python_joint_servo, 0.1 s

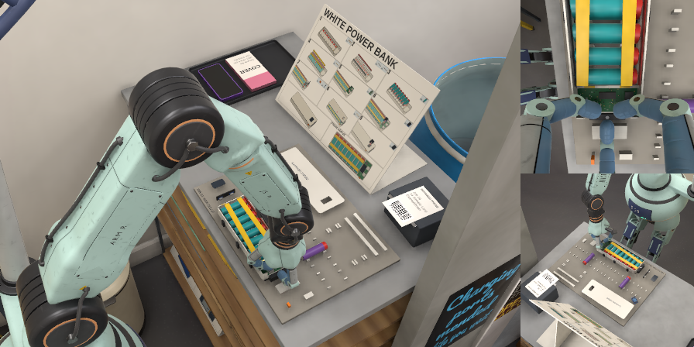R joints 2 24 123 21 27 8, 382 25 26, 0 16 -99, 88 -48 -8, 18, tips 0 -17 130, 14 8 130, -16 9 133. Torso joints 275. Base. Camera 40 -532 1062, 32 59 -74, 88 -48 0
arm.servo_j([0.039, 0.412, 2.152, 0.371, 0.477, 0.131])
arm.gripper.move(0.018)
arm.move_thumb(0.000, -0.017, 0.130)
arm.move_index(0.014, 0.008, 0.130)
arm.move_middle(-0.016, 0.009, 0.133)
torso.move(0.275)
base.move(0.000, 0.000, 0.000)

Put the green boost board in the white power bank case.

arm.servo_j([0.037, 0.428, 2.150, 0.375, 0.463, 0.125])
arm.gripper.move(0.023)
arm.move_thumb(0.000, -0.021, 0.135)
arm.move_index(0.018, 0.010, 0.135)
arm.move_middle(-0.017, 0.009, 0.132)
